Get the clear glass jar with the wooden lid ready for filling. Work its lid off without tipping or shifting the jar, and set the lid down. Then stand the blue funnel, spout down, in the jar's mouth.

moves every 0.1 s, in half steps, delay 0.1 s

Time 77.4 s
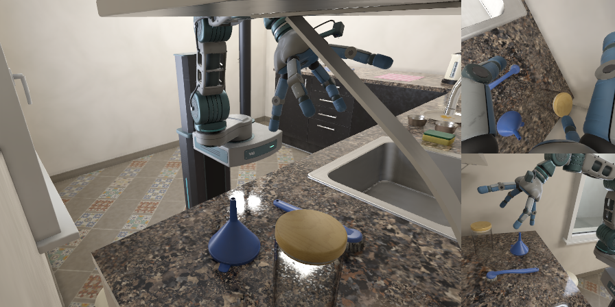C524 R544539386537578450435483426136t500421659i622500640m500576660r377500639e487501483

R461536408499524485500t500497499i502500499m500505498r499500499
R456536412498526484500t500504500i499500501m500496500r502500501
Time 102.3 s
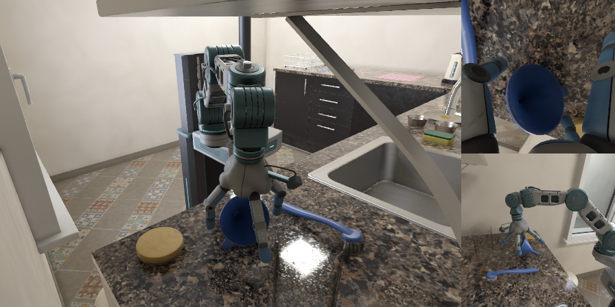C524 R505599384496598517404500473131t500424658i623500639m500575659r378500640e495525444

Rt500510499m500492499
Rt500512500m500490499
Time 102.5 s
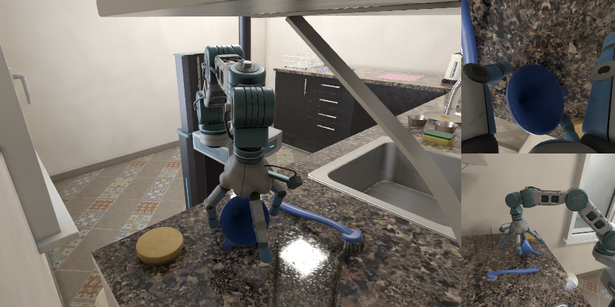C524 R505599384496598517404500473117t500432657i624500639m500569658r377500639e495525444

Rt500506501m500490500
Rt500501500m500499500
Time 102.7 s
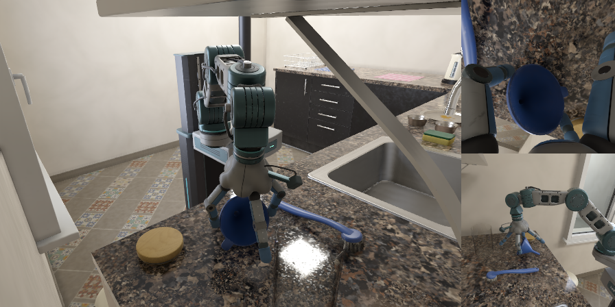C524 R505599384496598517404500473108t500438657i624500638m500565657r376500638e495525444

Rt500503500i499500501m500495500r501500501
Rt500506499i496500504m500492500r507500506
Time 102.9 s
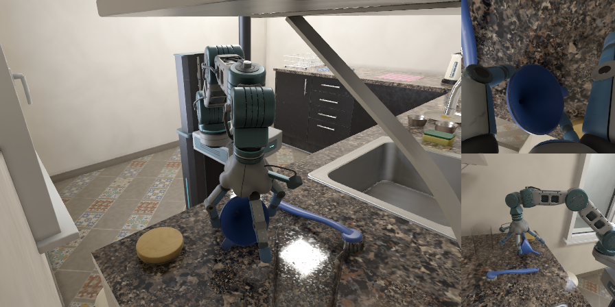C524 R505599384496598517404500473108t500437658i624500638m500564658r376500638e495525444

Rt500506500i493500506
Rt500506500i493500506m500491500r507500505
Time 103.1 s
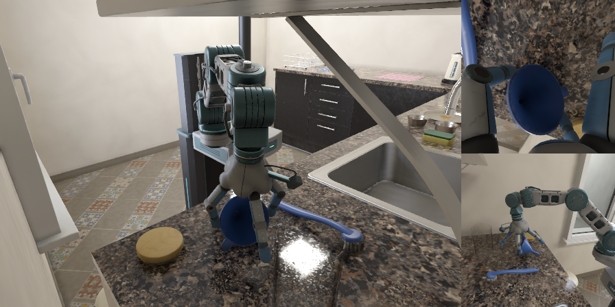C524 R505599384496598517404500473107t500438657i622500640m500564657r380500641e495525444

Ri493500505m500490500r507500505
Ri494500505r507500505
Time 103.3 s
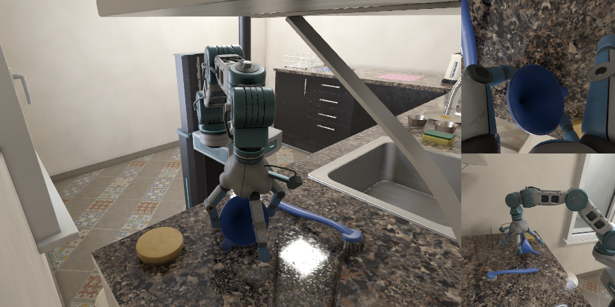C524 R505599384496598517404500473106t500439657i617500644m500564657r384500645e495525444

Ri494500504r507500505
R500496500498500501500i494500504r507500505
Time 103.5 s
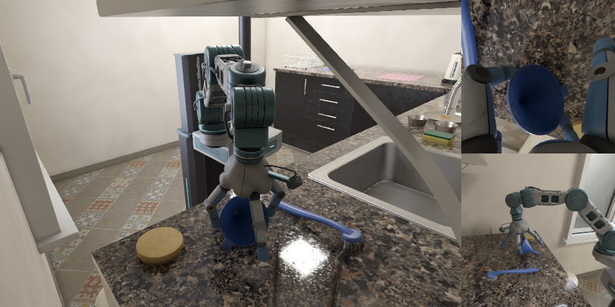C524 R505599384496598517404500473106t500439657i613500647m500564658r388500648e495525444

R500478500489500498500i497500502r507500504e483486523
R500456500476500494500i496500502r506500503
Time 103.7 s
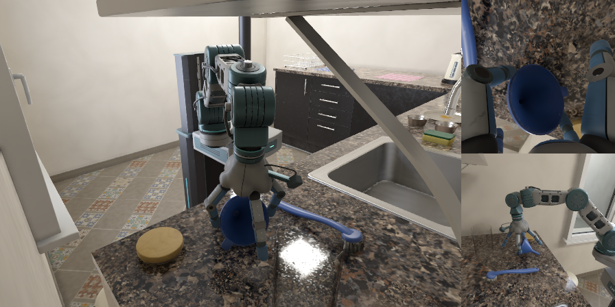C524 R505598384495599515404500473106t500439657i610500649m500564658r392500650e496525444

R501432497464500490500
R505420492456500486500i496500502r502500501
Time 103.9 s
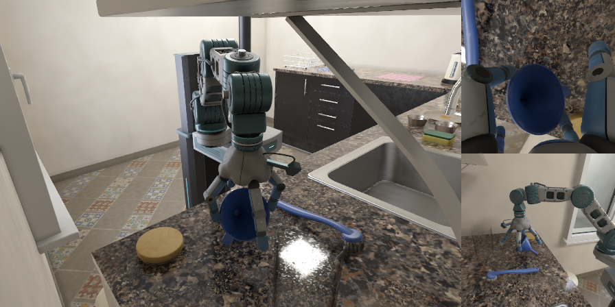C524 R505593384498600505404500473106t500439657i608500651m500564658r396500652e492522449

R510416486452500486500i495500503r501500501
R510414481448500485500
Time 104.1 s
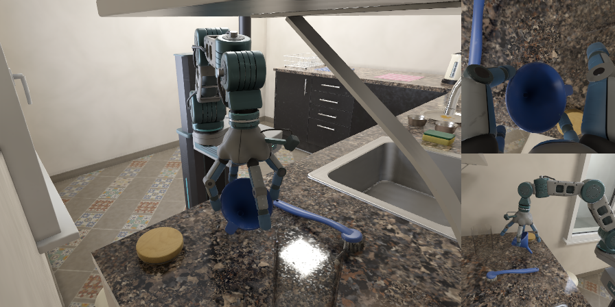C524 R506584382503599488404500473106t500439657i606500652m500564658r397500653e488515457

R511414477448500485500
R512414476448500485500
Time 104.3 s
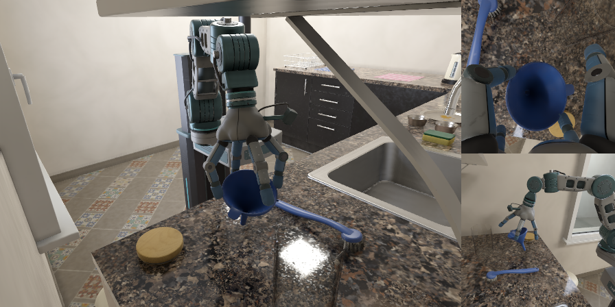C524 R508575379508595469404500473106t500439657i603500653m500564658r397500653e485510467

R514416474448500485500
R514418474446500486500
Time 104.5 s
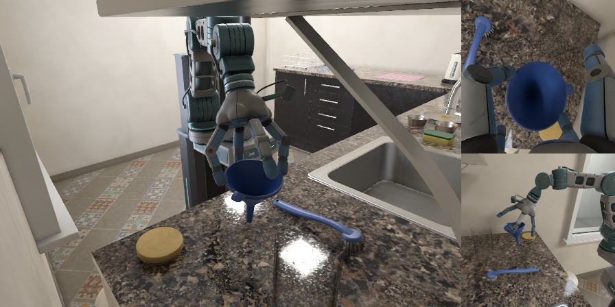C524 R509565376513587452404500473106t500439657i602500654m500564658r398500654e482506475

R515426471446500486500
R515436467446498486500
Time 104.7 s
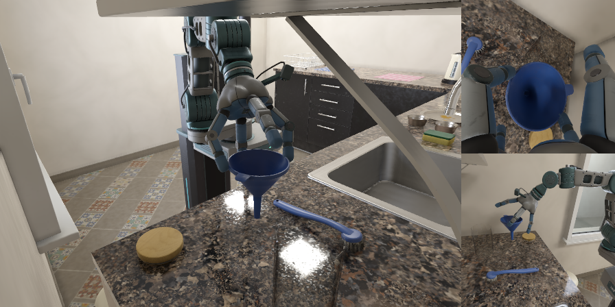C524 R511556373518575436404500473106t500439657i602500654m500564658r398500654e479504482

R518446463446498486500
R520452461448500485500e490504514
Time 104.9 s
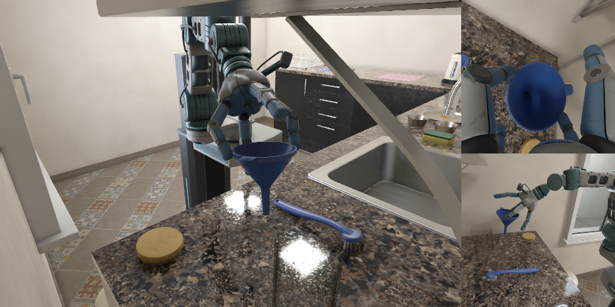C524 R513550369522560423404500473106t500439657i602500654m500564658r398500654e477502487

R521458458448500487500e497512497
R521466454451500488500
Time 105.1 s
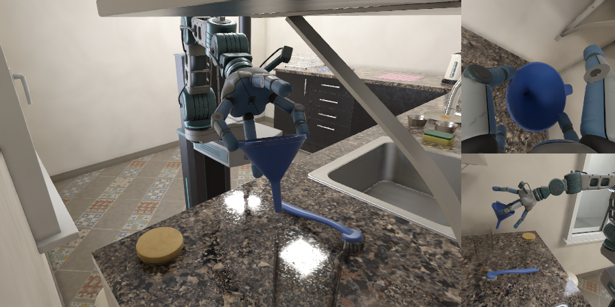C524 R515544364525543413404500473106t500439657i602500654m500564658r398500654e477503488

R525482448460500489500
R530494444471500492500
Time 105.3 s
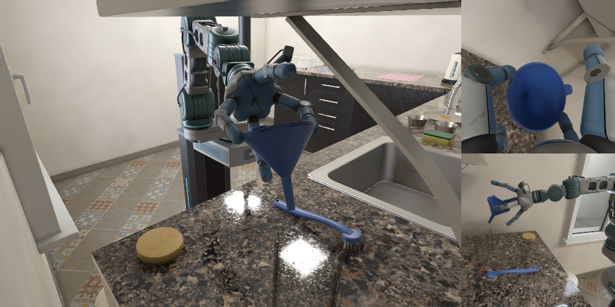C524 R518540359526527407404500473106t500439657i602500654m500564658r398500654e477504487

R525504448481500494500
R519508459490500497500
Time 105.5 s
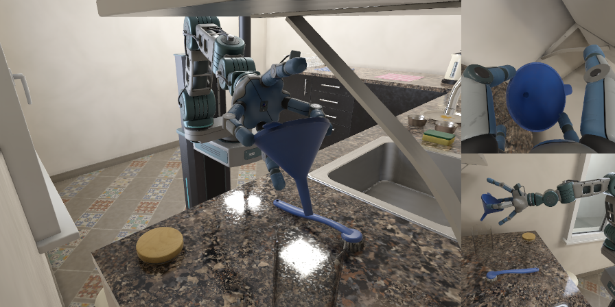C524 R521539354527518405404500473106t500439657i602500654m500564658r398500654e479506482

R511506477496500500500
hold
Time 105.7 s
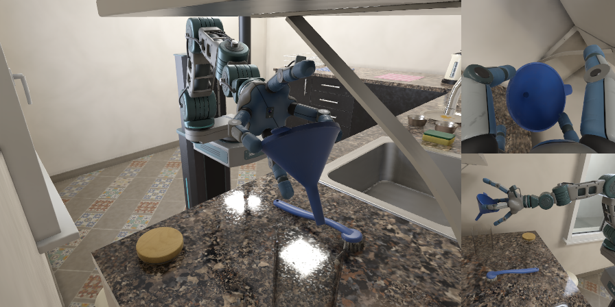C524 R523540350527516405404501473106t500439657i602500654m500564658r398500654e482508477

hold
hold
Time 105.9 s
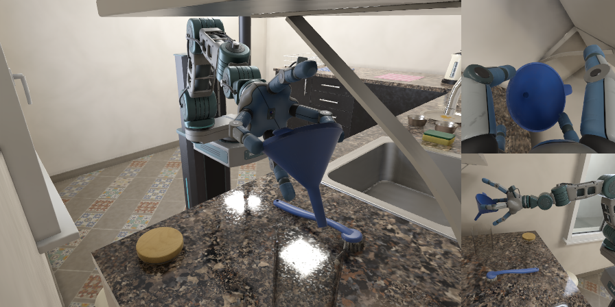C524 R523540349527515405404500473106t500439657i602500654m500564658r398500654e482508476

R501516502511500502500
R501530502524500506500
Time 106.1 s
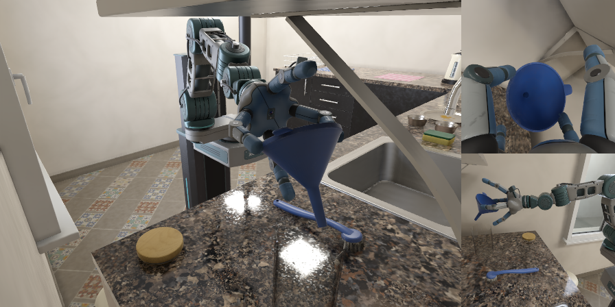C524 R523541349527516405404500473106t500439657i602500654m500564658r398500654e482508476

R501538497534500511500
R501544487544500514500
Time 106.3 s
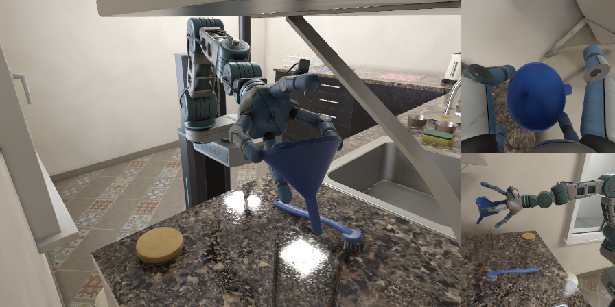C524 R523545350526526407404500473106t500439657i602500654m500564658r398500654e482508476

R508542471548500514500
R512536459547500512500
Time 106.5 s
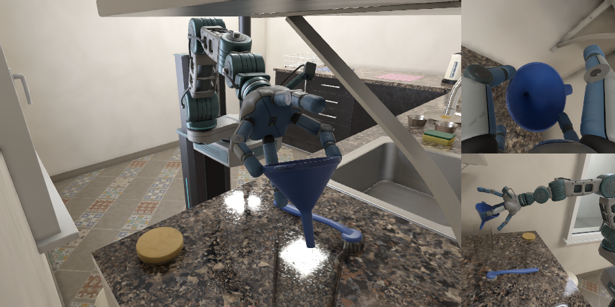C524 R523550348525543413404499473106t500439657i602500654m500564658r398500654e484508473

R513534455543500512500
R511536460538500509500
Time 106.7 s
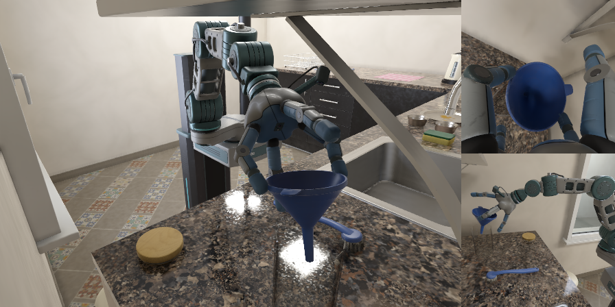C524 R525554343522558421404500472106t500439657i602500654m500564658r398500654e488511466

R507540474526502507500
R505540485515502505500
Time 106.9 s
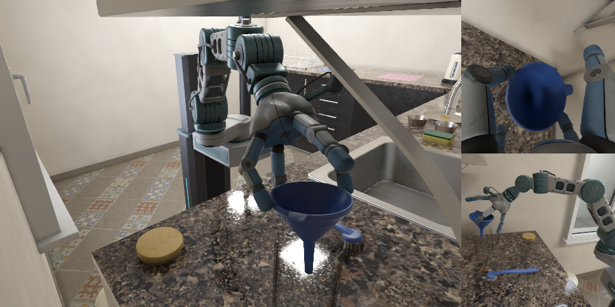C524 R526558340520568429404500472106t500439657i602500654m500564658r398500654e492515457

R502532493507500502500
R500524494504500500500
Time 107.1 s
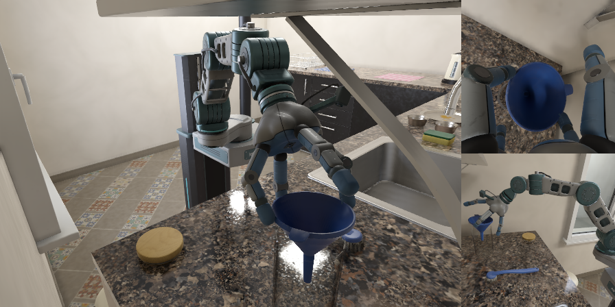C524 R526562338519571432404499473106t500439657i602500654m500564658r398500654e495517453

R501518497
R502514499t500504500m500493500
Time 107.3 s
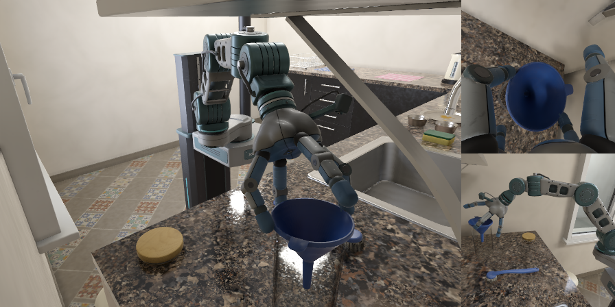C524 R526565338519572433404500473106t500439657i602500654m500564658r398500654e495518451

Rt500501500m500498500
R498502501t500499500m500501500
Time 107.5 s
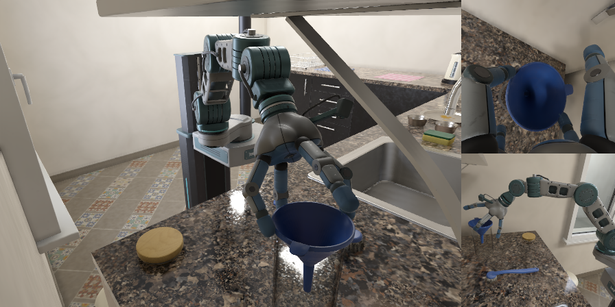C524 R526566338519572433404499473106t500439657i602500654m500564658r398500654e495519451

Rt500497500m500503500
Rt500495500m500505500
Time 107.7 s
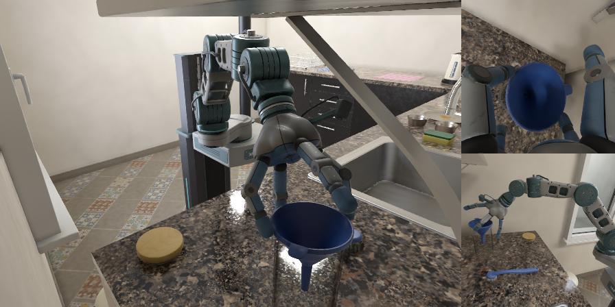C524 R526566338519572433404499473108t500438657i602500654m500565658r398500654e495519451

Rt500484500i511500493m500515500r489500494
Rt500487500i514500491m500511500r486500491
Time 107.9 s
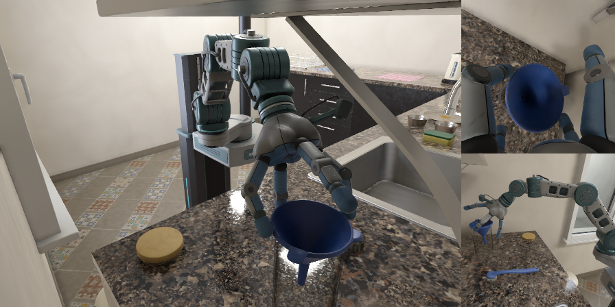C524 R526566338519572433404499473115t500434658i602500654m500568658r397500653e495519451

Ri514500490r487500491
Ri512500491r492500494
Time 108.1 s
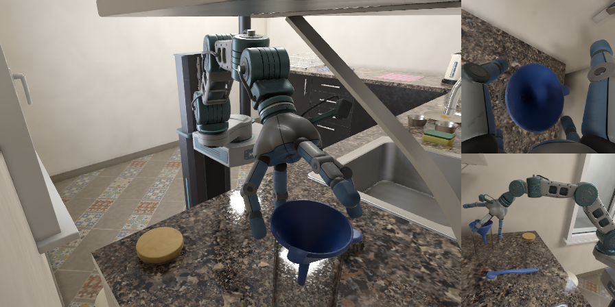C524 R526566338519572433404499473134t500423658i612500647m500577658r387500647e495519451

Ri509500493r494500495
Ri506500495r494500495
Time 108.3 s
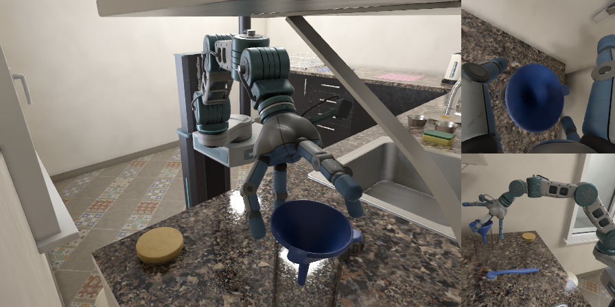C524 R526566338519572433404499473135t500423657i620500642m500577658r382500644e495519451

Rr495500495
hold
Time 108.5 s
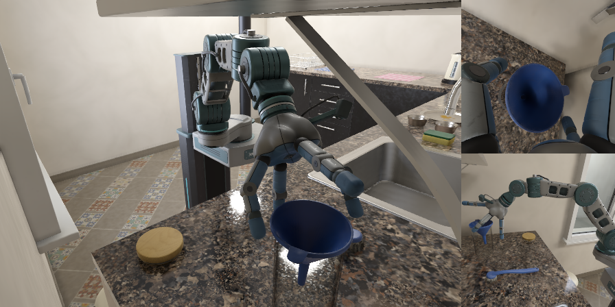C524 R526566338519572433404499473135t500423657i623500639m500577658r379500641e495519451

Ri501500499r498500498
hold
R499498503t500497500m500503500r499500499
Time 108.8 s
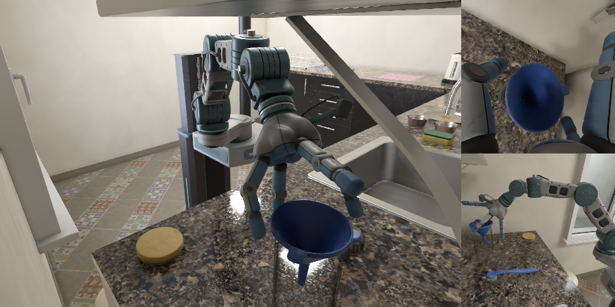C524 R526566338519572433404499473135t500423657i624500639m500577658r377500639e495519451

R497486514
R492472531t500494500m500506500
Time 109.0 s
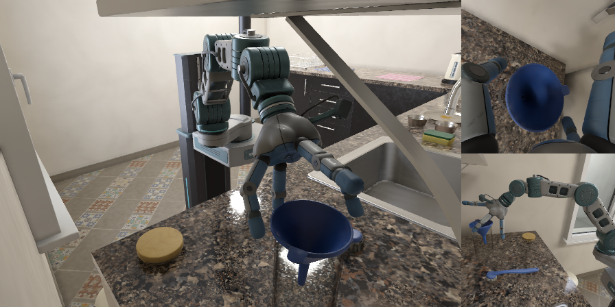C524 R526566338519572433404499473138t500421658i624500638m500579658r376500639e495518451

R488456549496500500500t500494500m500506500
R483448558490500497500t500495500m500506500e466464568
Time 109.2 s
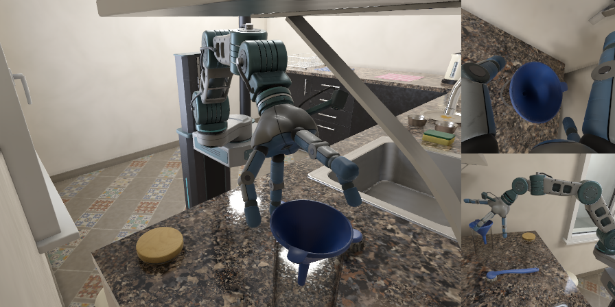C524 R525562342519572433404499473145t500417658i624500638m500582658r376500638e494516454

R485450557482500496500t500497500m500504500
R486460548476500494500t500497500m500504500
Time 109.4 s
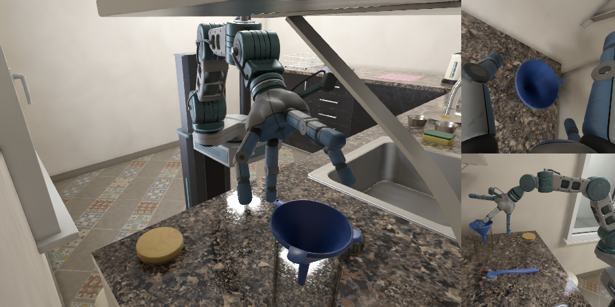C524 R523556348519568429404499473152t500414657i624500638m500586658r376500638e490512461

R493468539476500494500
R492474531479500495500t500498500m500502500
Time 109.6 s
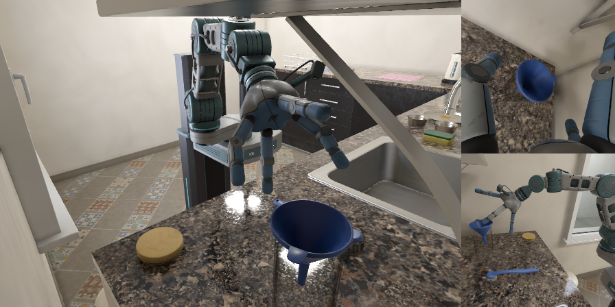C524 R522552353521560423404499473157t500412657i624500638m500588658r376500638e486509470

R494480524483500496500
R494486519488500496500
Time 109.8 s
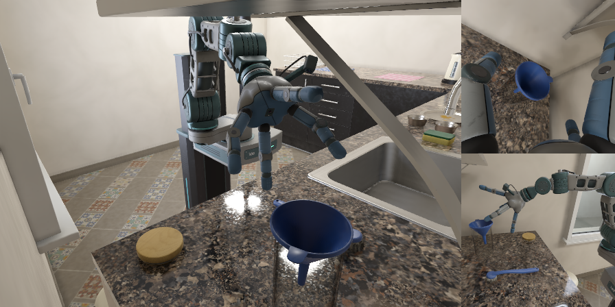C524 R521549356522554419404499473159t500411657i624500638m500589658r376500638e484506475

R498492511
R500496504497498499500
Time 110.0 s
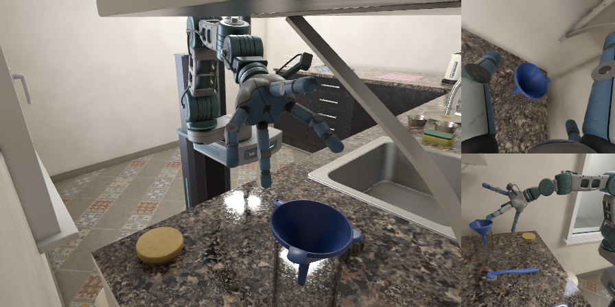C524 R521548358523550417404499473160t500411657i624500638m500590658r376500638e482505479

hold
R499500498500500500500
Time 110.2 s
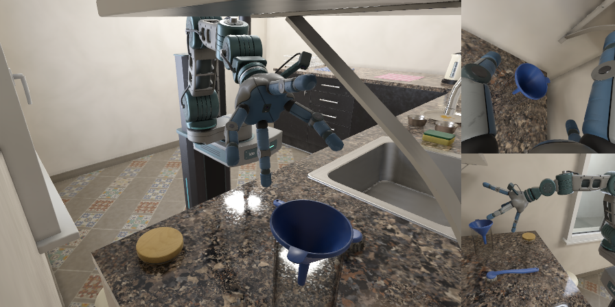C524 R521548358523550417404499473160t500411657i624500638m500590658r376500638e482505480

hold
hold
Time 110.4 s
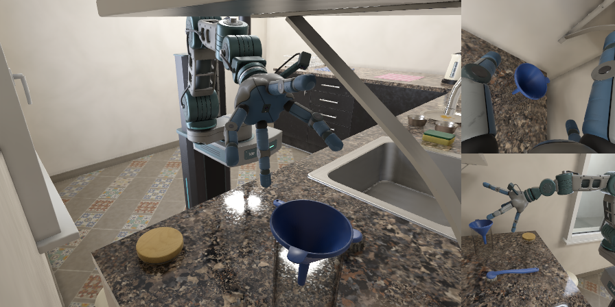C524 R521548358523550417404499473160t500411657i624500638m500590658r376500638e482505480

hold
hold
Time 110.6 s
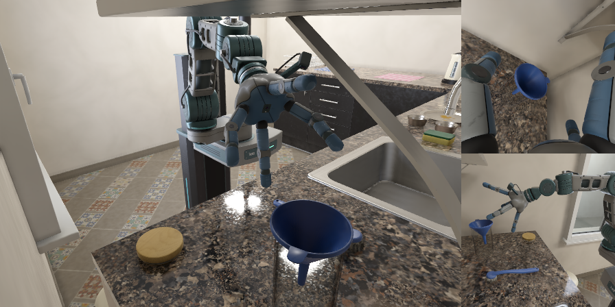C524 R521548358523550417404499473160t500411657i624500638m500590658r376500638e482505479

hold
hold
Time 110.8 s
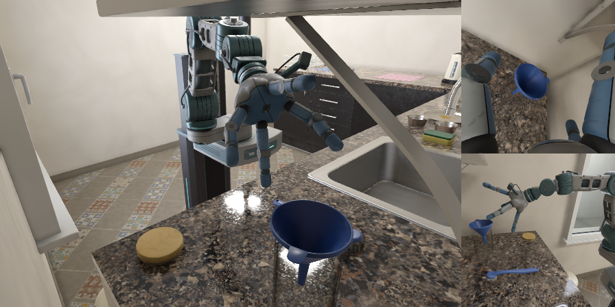C524 R521548358523550417404499473160t500411657i624500638m500590658r376500638e482505479

hold
hold
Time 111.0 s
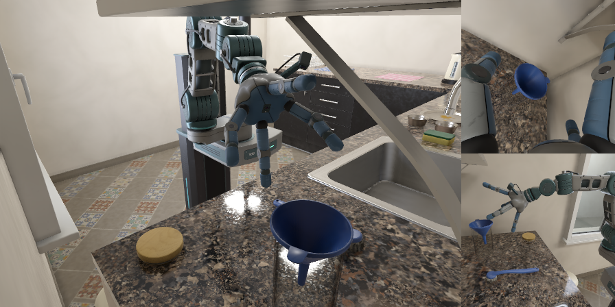C524 R521548358523550417404499473160t500411657i624500638m500590658r376500638e482505479

hold
hold
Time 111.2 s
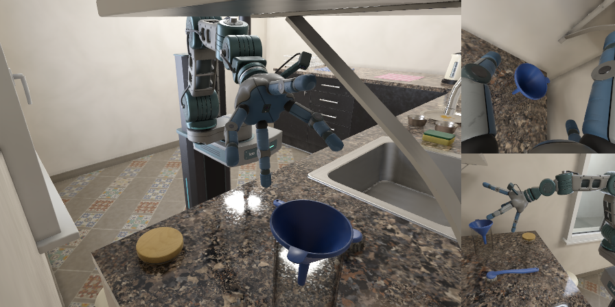C524 R521548358523550417404499473160t500411657i624500638m500590658r376500638e482505479

done
